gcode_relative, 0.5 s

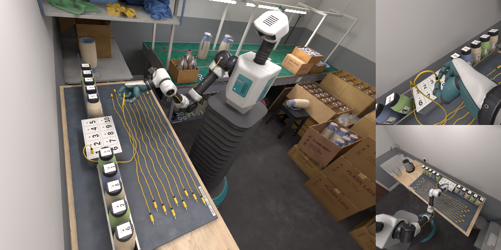R 599 -313 264, 76 31 -57, 38 -92 0, 1, tips 18 35 107, 19 57 108, 7 45 62, -10 43 55, -22 42 51. Base. Camera 994 314 870, -62 -39 -68, -67 71 21

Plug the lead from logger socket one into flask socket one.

G91 G1 X-1.1 Y-0.2 Z0.6 A0.0 B0.0 C0.0 S0.3
M100 (base) 14.5 60.1 -0.1
